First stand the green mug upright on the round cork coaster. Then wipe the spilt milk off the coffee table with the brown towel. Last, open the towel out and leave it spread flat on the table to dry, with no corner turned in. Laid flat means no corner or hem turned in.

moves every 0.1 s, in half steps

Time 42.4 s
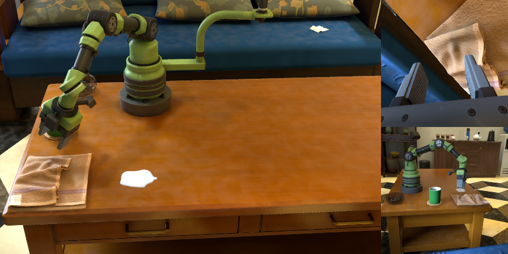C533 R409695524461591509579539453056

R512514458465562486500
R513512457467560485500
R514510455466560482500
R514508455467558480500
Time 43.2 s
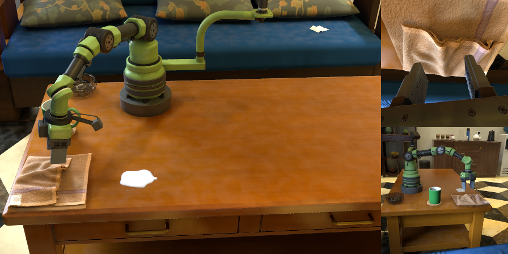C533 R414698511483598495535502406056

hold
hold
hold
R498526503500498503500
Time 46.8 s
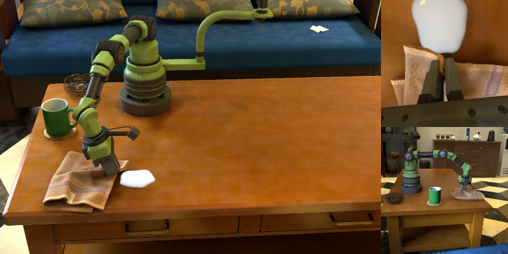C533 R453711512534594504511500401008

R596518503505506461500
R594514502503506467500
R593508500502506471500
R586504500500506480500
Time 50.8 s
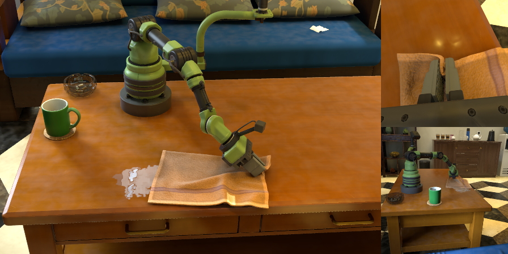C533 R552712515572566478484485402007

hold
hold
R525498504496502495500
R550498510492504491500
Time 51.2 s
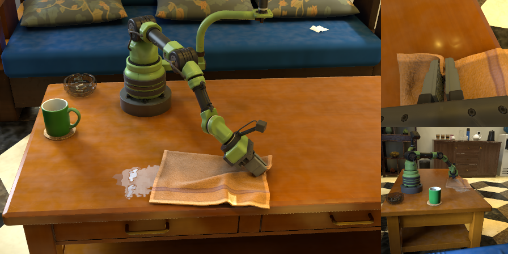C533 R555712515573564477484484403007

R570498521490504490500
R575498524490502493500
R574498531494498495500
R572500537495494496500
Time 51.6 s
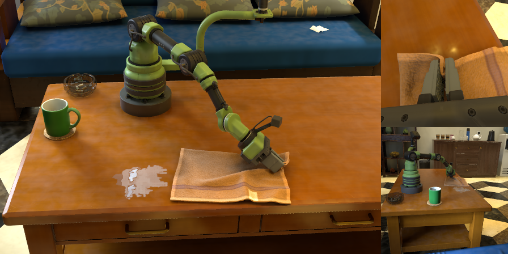C533 R568712520576560474483480404007

R566500548497488500500
R560500556499480504500
R547500566501472508500
R534502574502466511500
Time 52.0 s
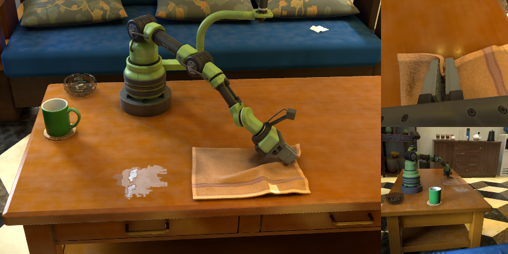C533 R578712531577562484496479402007

R518502582501458516500
R506502585498452519500
R493502588497448520500
R483502588499446522500
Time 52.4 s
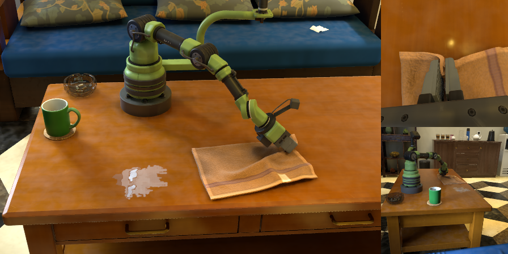C533 R579712544572569502522479405007

R473502588500444520500
R464502583500442520500
R457502580503442520500
R451502578505442519500
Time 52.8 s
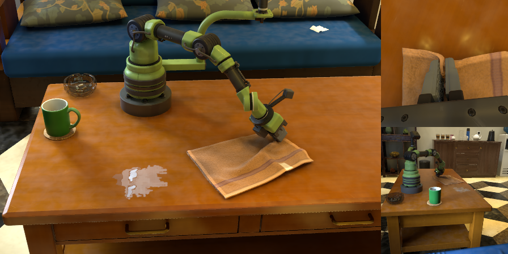C533 R573713559558578524556484419007

R444504573507440518500
R439502570507438518500
R433502565506438515500
R431502561507440513500
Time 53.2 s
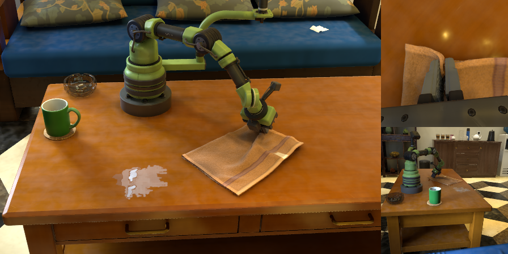C533 R561713573534582546585494448007

R426502554504442511500
R424502550504444508500
R420500542502446507500
R419500537502448504500
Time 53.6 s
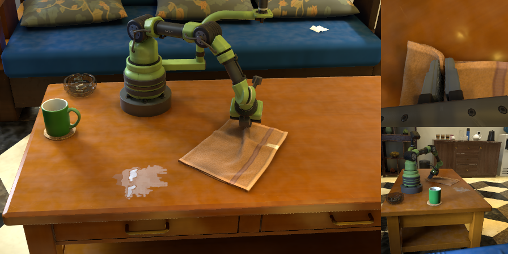C533 R548713581512582556598499479007

R417500530500450503500
R416500524502452501500
R414500517502454501500
R413502512502454501500
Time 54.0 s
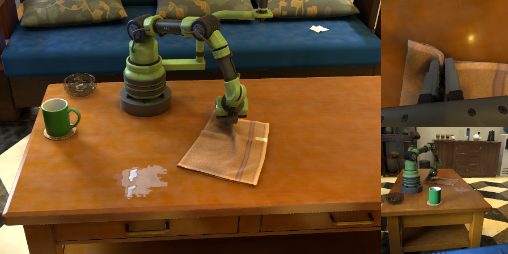C533 R533713585495582557600500509007

R414502507500456500500
R415502503500456500500
R418502498500458500500
R428504495500462503500
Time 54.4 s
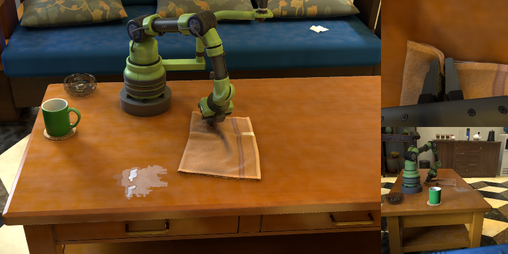C533 R518714585481582554594499535007

R452506496500476503500
R477506497500488503515
R491506498
R496504499500500500526
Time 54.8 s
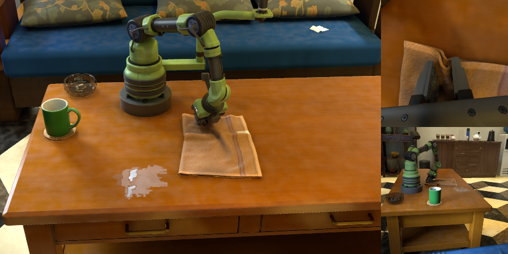C533 R513714585476582552591500542022

R498502499500500500500
R498502499500500500520
hold
R498502499
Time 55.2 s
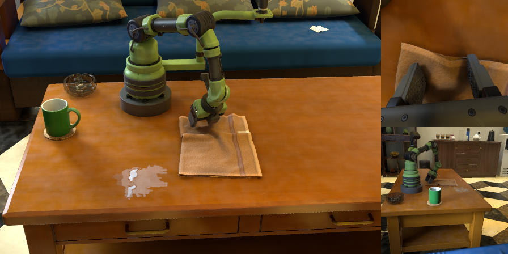C533 R512714585476582552590500543062

hold
R498498499
R497486498
R495468496
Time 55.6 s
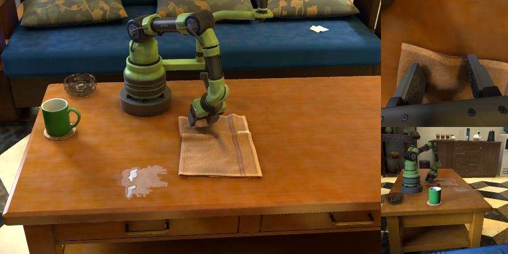C533 R512714584476582552590500543062

R490450493
R484442491
R486458492
R492478497
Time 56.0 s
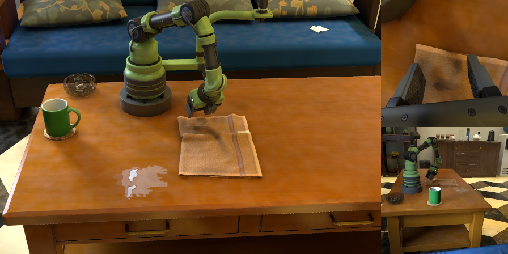C533 R510704583476582552591500542062

R498494499
hold
hold
R497492498
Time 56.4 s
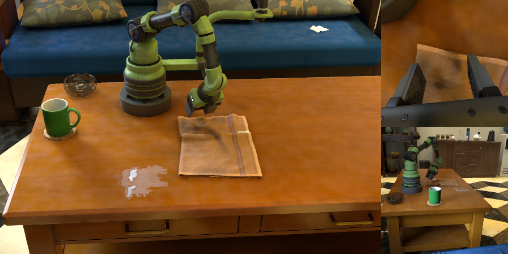C533 R510704583476582552591500542062

R495482496
R495484496
hold
hold
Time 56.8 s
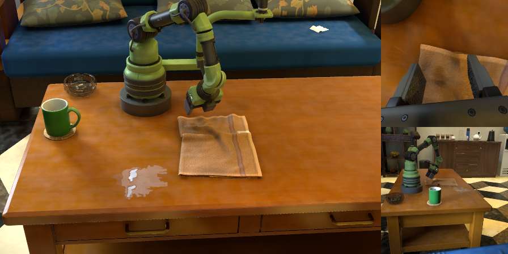C533 R509702582476582552591500542062

hold
R510500503500516497494
R522502504502534494500
R536504502504556488500
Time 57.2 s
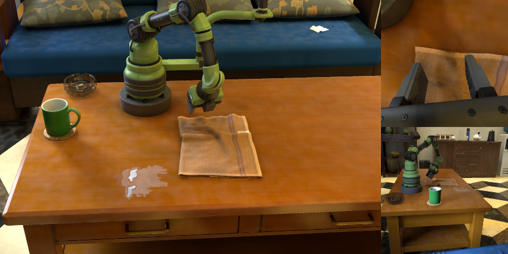C533 R511702583484582555595498531056

R545506494505570486500
R549504485504580488500
R549502472503584490500
R545502461503584490500
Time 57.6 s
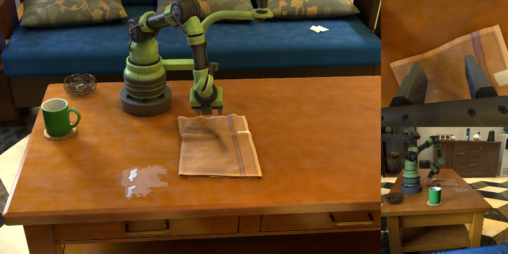C533 R520703580519580556598490482056

R539502452503584492500
R531504443504584495500
R523504434502584497500
R512504428503584500500
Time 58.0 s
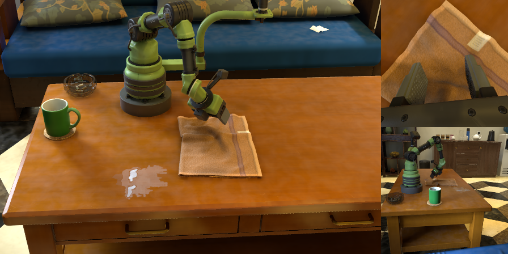C533 R525703569547578541575488435056

R503506424503584500500
R492508421503584502500
R482508418505584504500
R471510420506584505500
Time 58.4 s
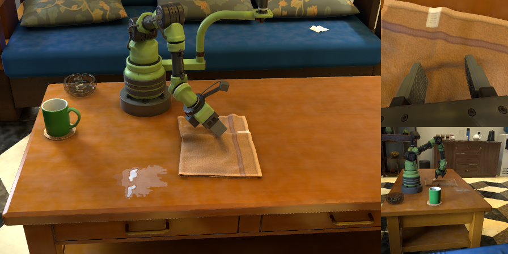C533 R524705555560578514533491406056

R459510421508584506500
R449514426510584507500
R442514431510582507500
R442516444510574507500
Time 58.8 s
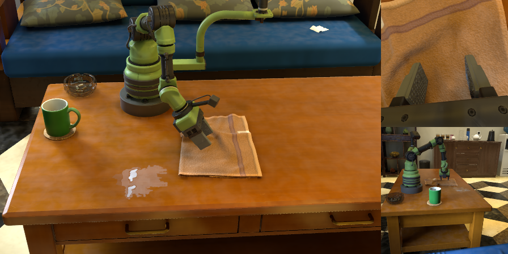C533 R514707542558581488482498402056

R449518458508562506500
R465522473506542505500
R479528484
R487530490
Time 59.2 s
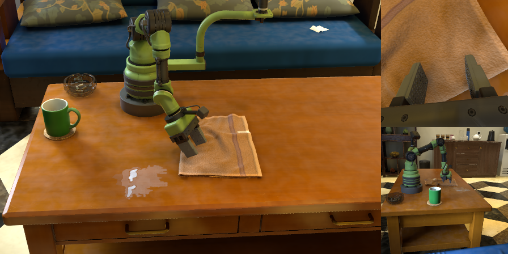C533 R508711537551583478460501408056

R484528491
R475518483
R464508475498500499500
R453502469
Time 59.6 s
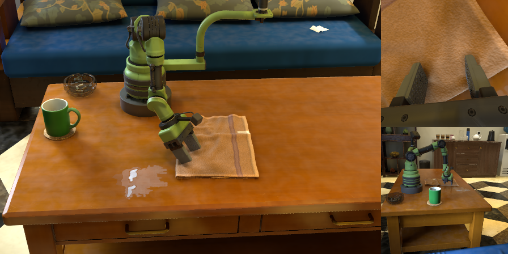C533 R503714534552582478460500408056

R450500467
R450500467
R450500467
R450502467498500499500
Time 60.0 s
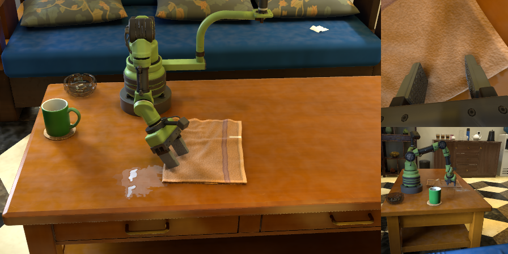C533 R496714529552582477460500408056

R450500467
R450500467
R451500465
R453502466498502499500
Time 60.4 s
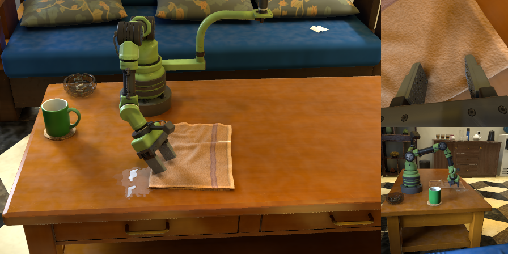C533 R486714522553582477460500408056

R453500466
R450500467498500499500
R450500467
R450502467
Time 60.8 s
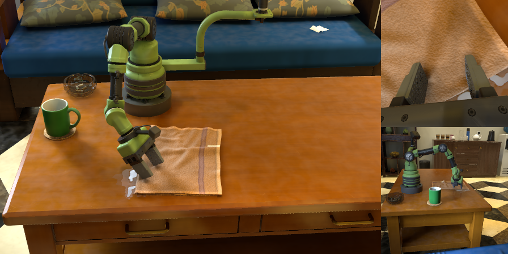C533 R478714517554581476460500408056

R451502465
R451500465498500499500
R450500467
R450500467
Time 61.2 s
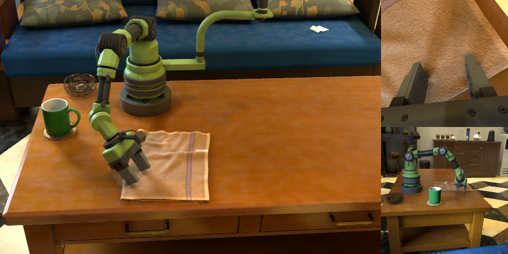C533 R468714510554580476460500408056

R451502468
R451502468
R450500467500502497500
R453500466
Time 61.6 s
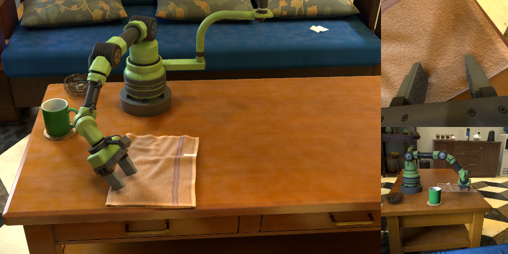C533 R460714505555580476460500408056

R456500469
R470502480
hold
hold
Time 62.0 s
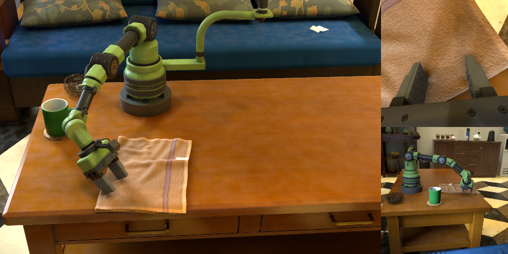C533 R454714501555580476459501409056

hold
hold
R508476503
R520454513499498502500
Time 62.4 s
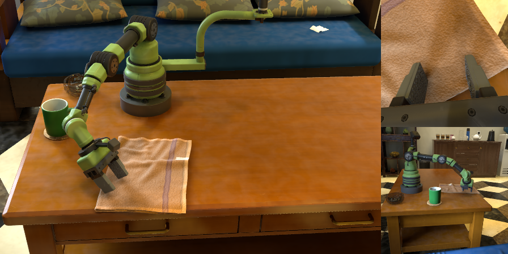C533 R455712501555580476459500409056

R553454530499496502500
R583472546500496503500
R610492561502494501500
R623500569503494502500
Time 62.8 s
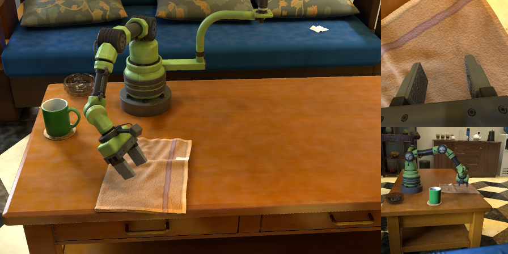C533 R467707508555580477461499408056

R628502573503492502500
R624502572
R601508559502494501500
R571518542502496501500
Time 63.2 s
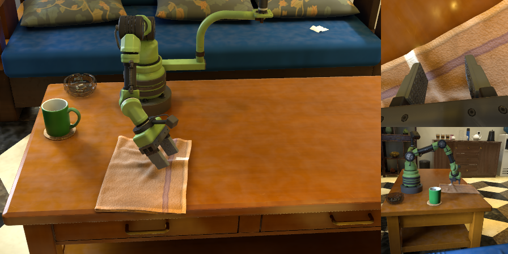C533 R490708521554582480465500406056

R540528523
R519534512
R517530511500498500500
R526520515
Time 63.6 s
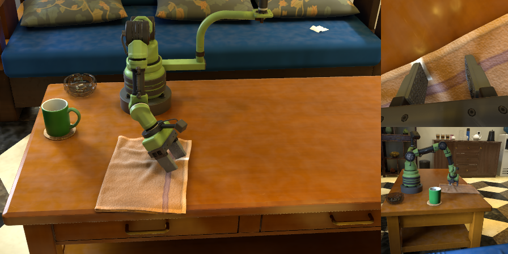C533 R495713524554582481466500406056

R539510522
R546504525500498500500
R549502528500496500500
R552500527
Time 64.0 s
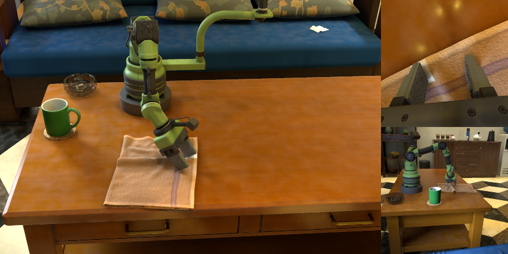C533 R503714528554582481468500405056

R552500527
R552500527500498500500
R549500528
R549502528502496501500
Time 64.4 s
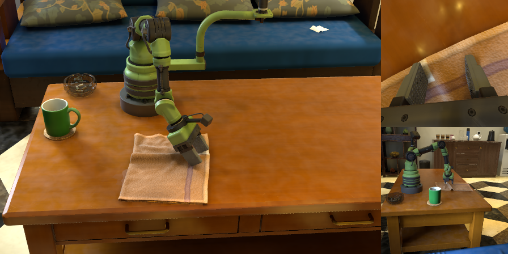C533 R512714533554582482469500405056

R549502528
R551500529
R551500529500498500500
R552500527500496500500
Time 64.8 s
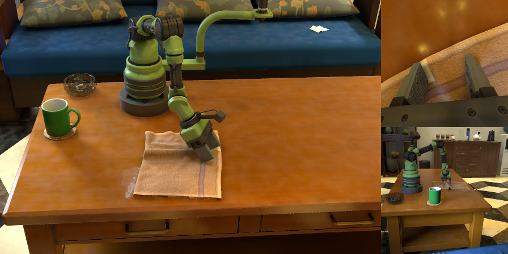C533 R521714538554583483470500405056

R552502527
R552502527
R549502528501498498500
R549500528
